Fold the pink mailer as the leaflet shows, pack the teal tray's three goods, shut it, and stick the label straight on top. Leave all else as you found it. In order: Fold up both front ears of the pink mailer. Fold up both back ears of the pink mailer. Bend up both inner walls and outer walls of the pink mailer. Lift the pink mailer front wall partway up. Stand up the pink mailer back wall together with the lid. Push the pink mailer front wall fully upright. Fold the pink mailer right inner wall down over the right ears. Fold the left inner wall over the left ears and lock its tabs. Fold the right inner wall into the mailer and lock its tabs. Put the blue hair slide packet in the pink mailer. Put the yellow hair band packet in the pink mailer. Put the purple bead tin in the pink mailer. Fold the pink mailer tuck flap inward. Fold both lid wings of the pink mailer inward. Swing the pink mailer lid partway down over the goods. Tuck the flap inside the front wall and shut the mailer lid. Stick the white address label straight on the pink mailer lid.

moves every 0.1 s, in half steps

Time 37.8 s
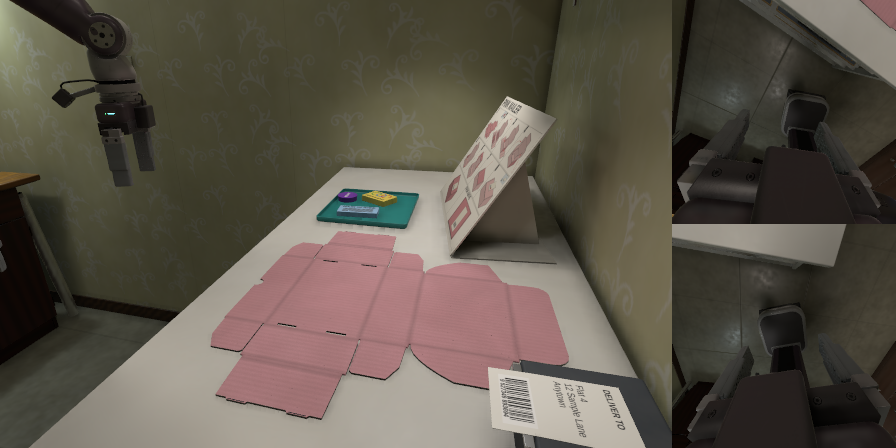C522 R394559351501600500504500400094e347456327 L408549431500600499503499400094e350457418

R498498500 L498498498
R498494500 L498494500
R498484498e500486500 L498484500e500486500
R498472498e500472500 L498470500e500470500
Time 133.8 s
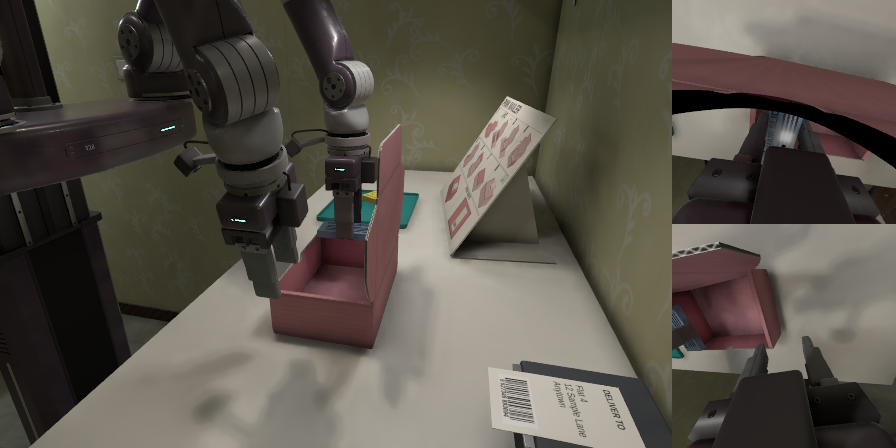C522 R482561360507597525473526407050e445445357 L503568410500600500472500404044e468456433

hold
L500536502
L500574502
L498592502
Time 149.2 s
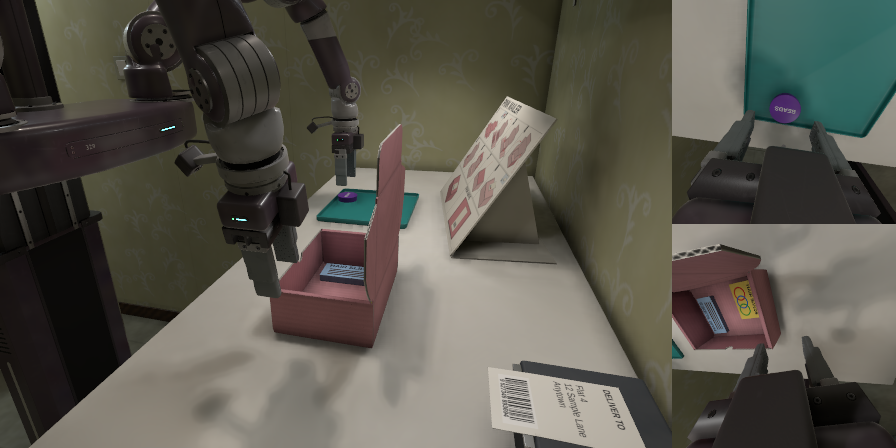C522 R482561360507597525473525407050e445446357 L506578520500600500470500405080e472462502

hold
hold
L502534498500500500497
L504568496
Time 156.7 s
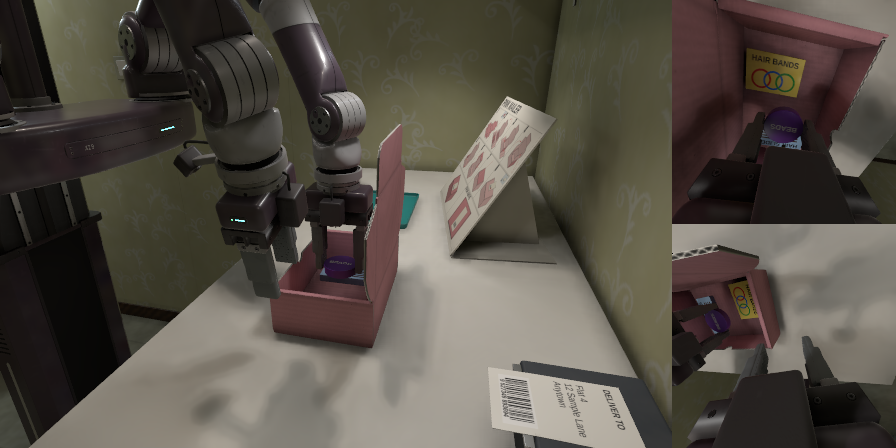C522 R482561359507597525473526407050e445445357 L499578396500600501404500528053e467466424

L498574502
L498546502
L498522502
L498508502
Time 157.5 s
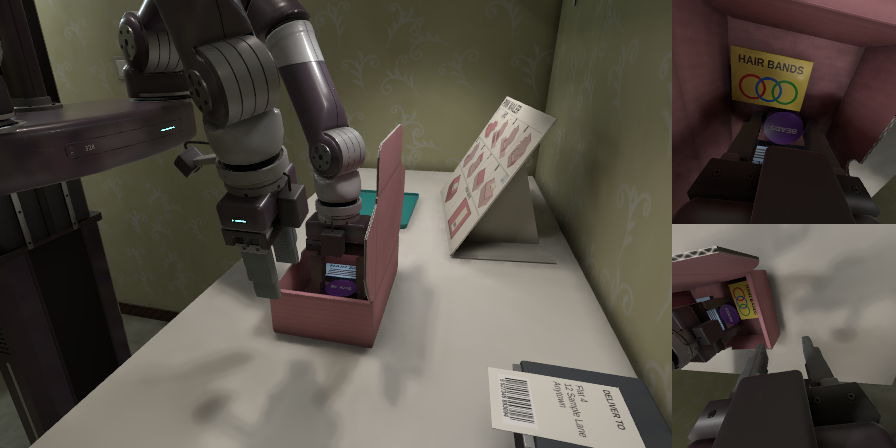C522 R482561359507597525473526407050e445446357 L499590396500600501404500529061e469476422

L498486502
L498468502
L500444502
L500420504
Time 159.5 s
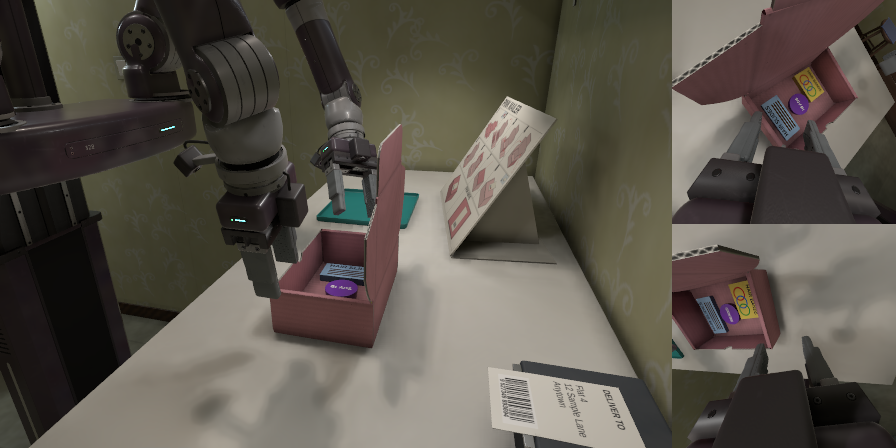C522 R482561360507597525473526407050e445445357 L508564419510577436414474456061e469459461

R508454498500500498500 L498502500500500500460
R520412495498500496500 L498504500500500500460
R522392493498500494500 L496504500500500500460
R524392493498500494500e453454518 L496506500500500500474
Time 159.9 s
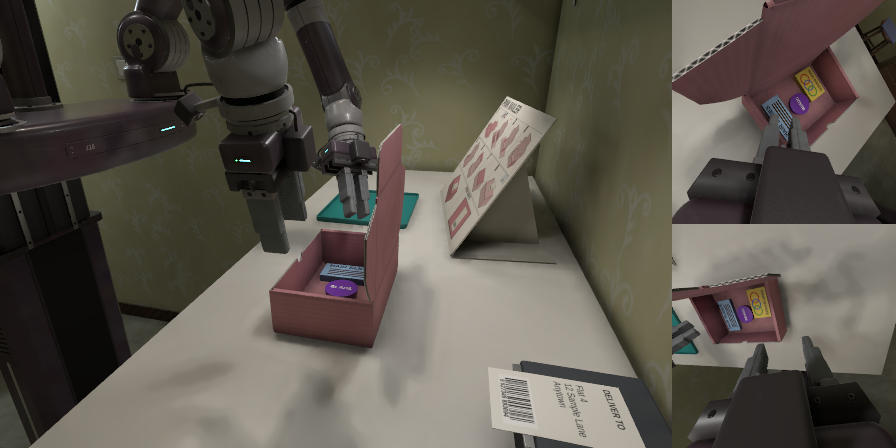C522 R486544358510597524474526407050e439437359 L508565418509577436414474456003e469460461

R530396497498500494500 L498504500
R542402504498500496500
R561422518498502496500
R579446535498500496500 L498502502
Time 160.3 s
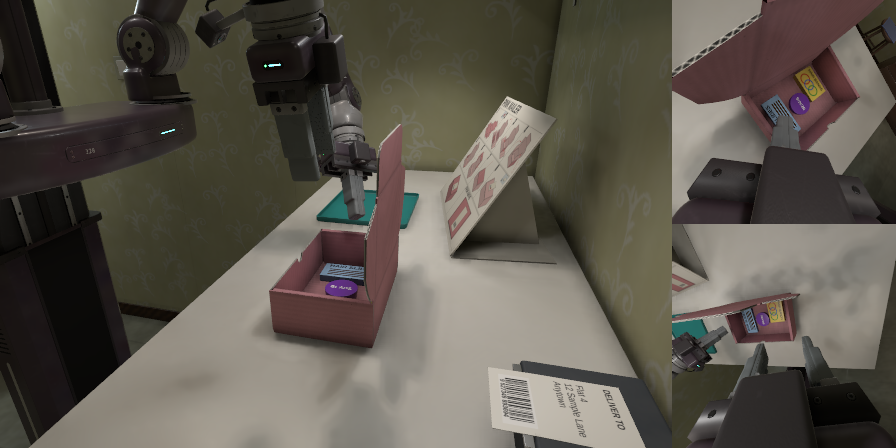C522 R497526361514597522474525407050e433431363 L508565418509577436414474456000e469461461

R592460544500500494500 L498516502
R588472546500500494500 L500530500
R559496532 L498532500
R523518517 L496522500
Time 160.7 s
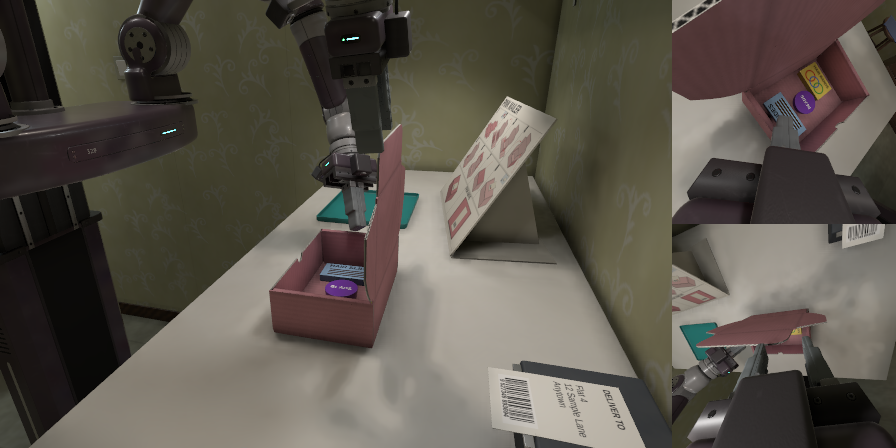C522 R512522368515596522475525407050e441437367 L508571418509577436414474456000e471465461

R504518506 L496510500
L496502500
R498500500500500498500
hold
hold
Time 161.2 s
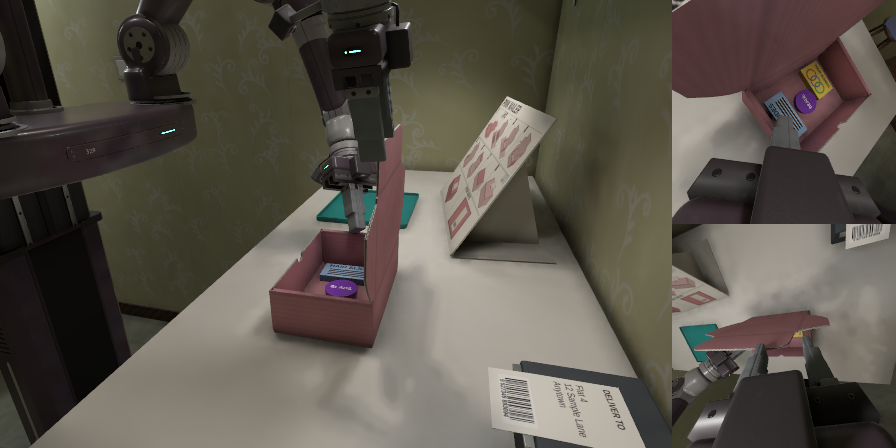C522 R513524369517596522475526407050e442438367 L508572418510576436414474456000e471466461

R502504502 L496504500
R504508504
R502508504 L498504500
hold
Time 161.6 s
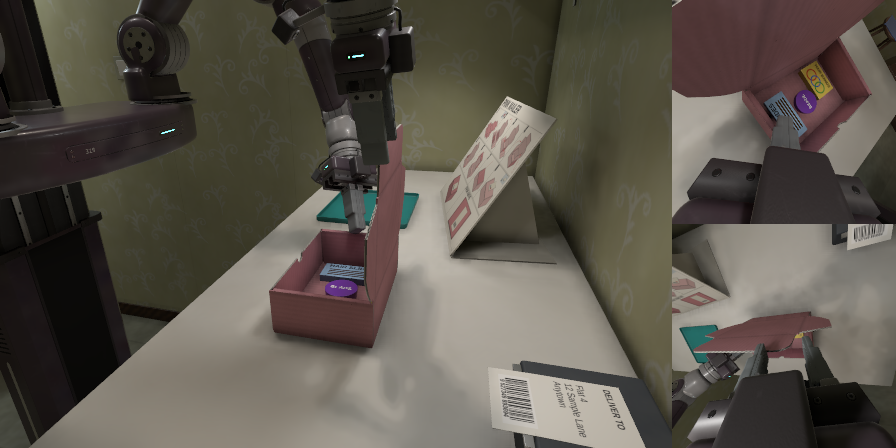C522 R513525369517596522475526407050e443439367 L508572418510576436414474456000e471466461

hold
R500506504
R500508504
R500510504
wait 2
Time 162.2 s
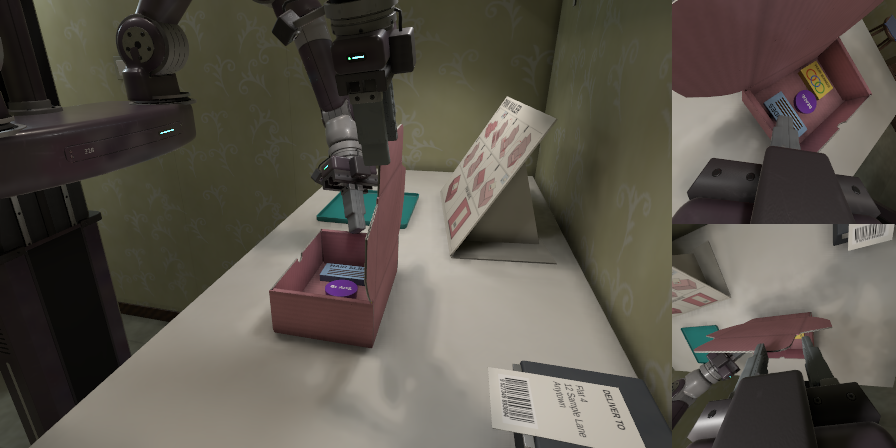C522 R514526369518596522475526407050e443439367 L508572418510577436414475456000e471466461

R482506507
R467504513
R461506514
R465510513
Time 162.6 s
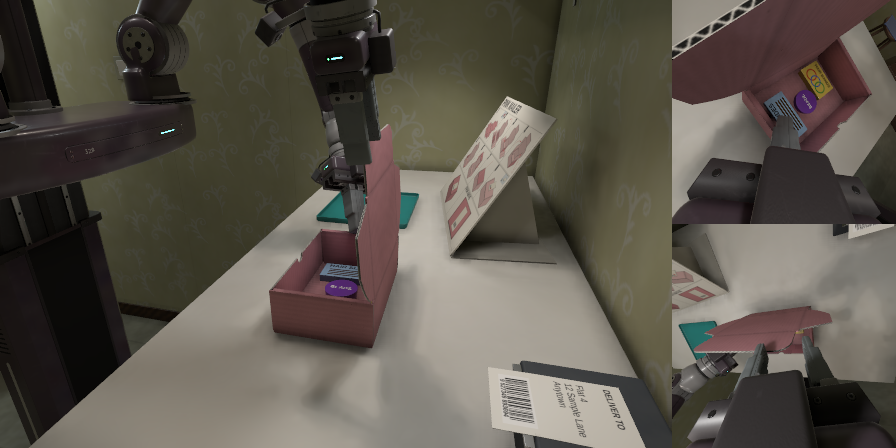C522 R508526371518596522475526407050e440436368 L508572418510576436414474456000e471466461

R465512513
R463518513
R459526514
R459534514
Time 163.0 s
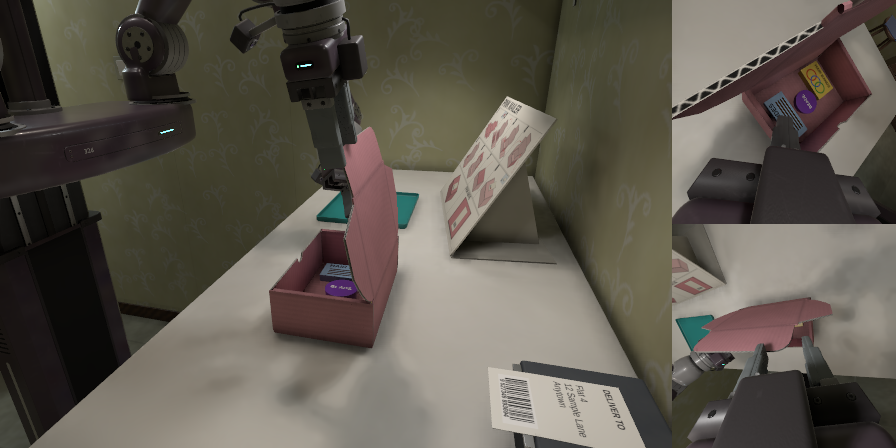C522 R500527373518596523475527407050e436432369 L508572418510576436414475456000e471467461

R463546513
R472556511
R480558507
R486552505
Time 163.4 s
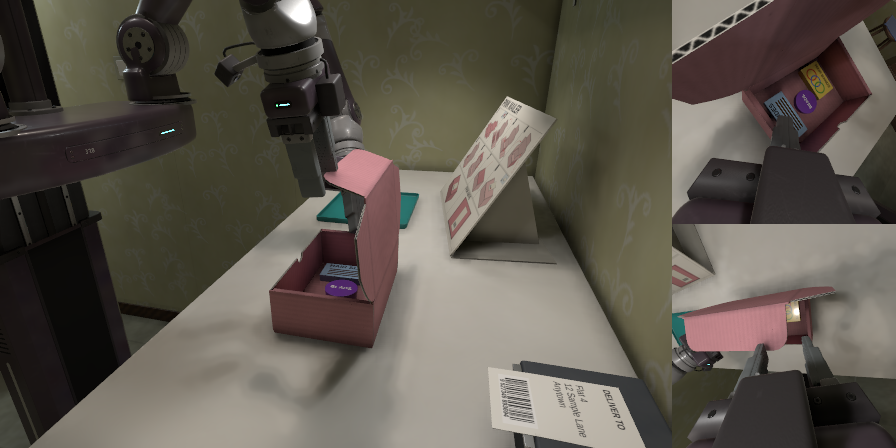C522 R495537375517596523475526407050e436433370 L508572418510576436414474456000e471466461

R494556502
R502550500
R504504500 L498492500
R504450498 L498480504500502498510
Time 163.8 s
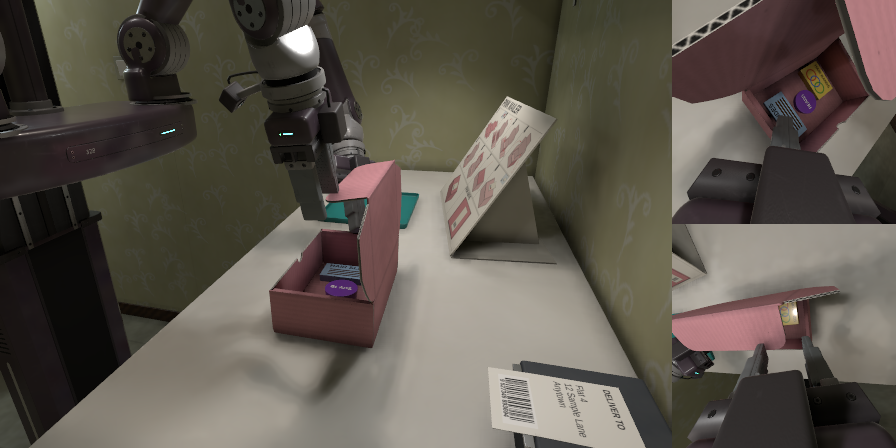C522 R496542375517596522475526407050e440437369 L508571418509577436414474456000e471466461

R516418493 L497468522506516492508
R531412485498496498495 L498460542515530487500
R523438471496472492500 L504454546519538483503
R506472460493448486496 L512452541519540483511
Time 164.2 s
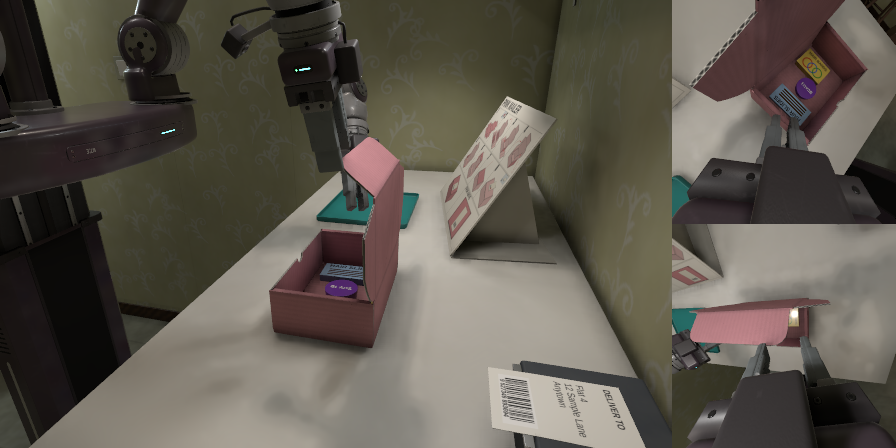C522 R500528370517596522489525404041e435432369 L509563426505582442404487474017e469458464

R494490456491434482500 L519448535521542483500
R494496458491432480497 L521448531521540483506
R498502462491432480500 L521444529519540483500
R503510464491432480497 L521444529519540483505
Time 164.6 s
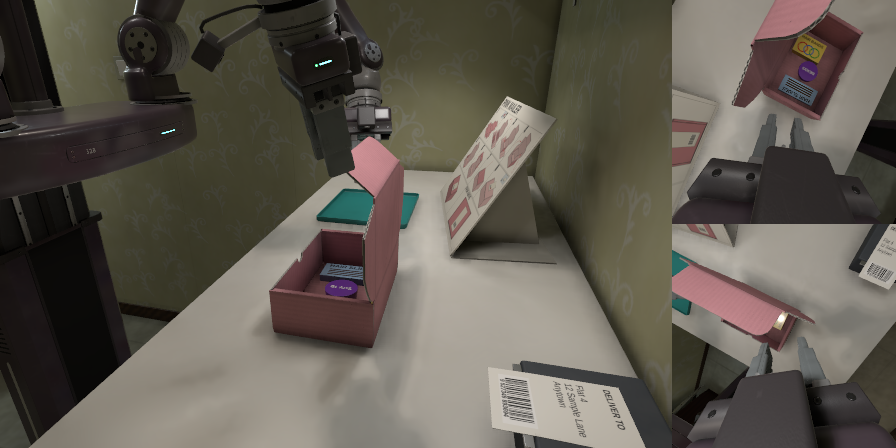C522 R500528362519595525539516409035e434432364 L513552433500588453400502502028e467450465

R511518468489432480500 L525446527521540483500
R515524471489432480500 L527450521519540485500
R517526473491432482500 L536456501514530489500
R517528473491432482495 L543464484508516492500
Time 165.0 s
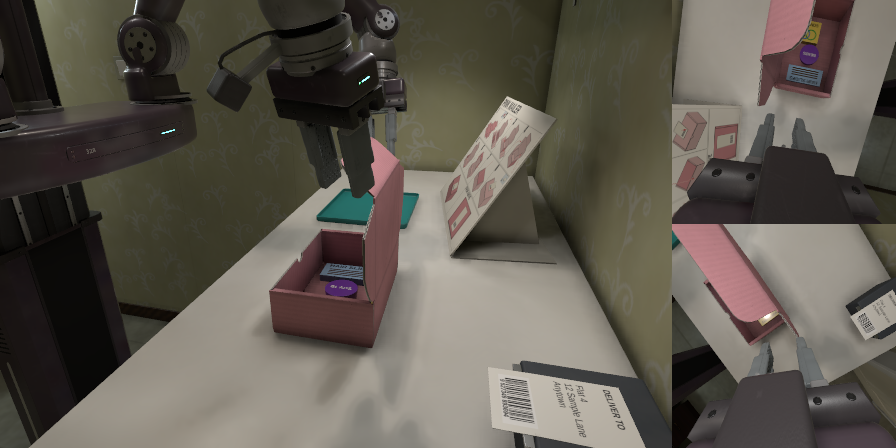C522 R503532356519594528575504434035e438438359 L519543436500593463404509525028e466445463

R519528473491432480500 L547472466504506496500
R517528479491438480500 L546482460502502498503
R510530492493462486500 L529496471500500500500
R504528508496486494500 L508508490
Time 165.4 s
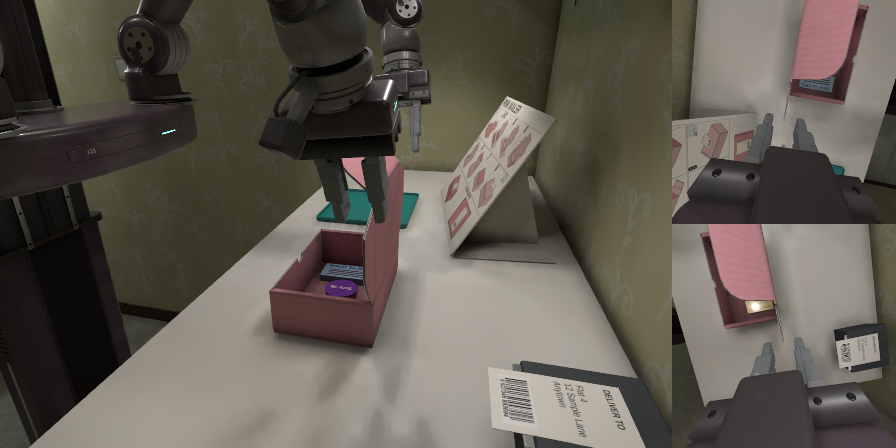C522 R507539352519594530595490471030e443444355 L528540429499594466405510529031e470449459

R500516512 L498508500
hold
hold
hold
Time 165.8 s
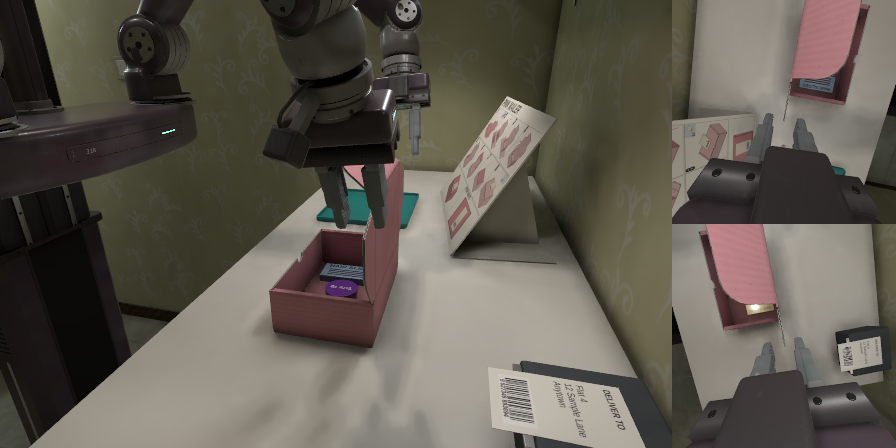C522 R507541353519594530595490472030e444445356 L528541429500594465405510528031e471449459

hold
hold
R502526508504500510500 L496528492502500510500
R505550514505498518492 L493552484505500518491
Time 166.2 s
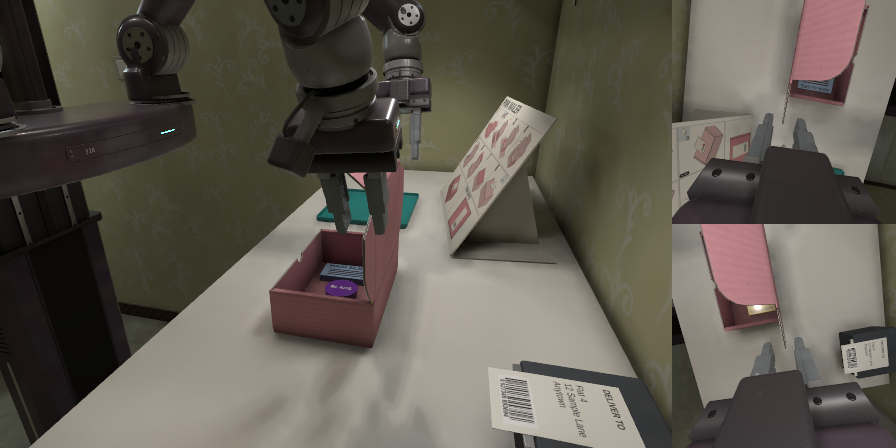C522 R507543354517594530595492471030e445447355 L528542428497594465404508528031e472451459

R508550512503498514500 L497550484
R504528508502502504487 L498526490502496504480
R490508508500516500500 L488508498500484500500
R480498509500530496490 L478500501498472496491
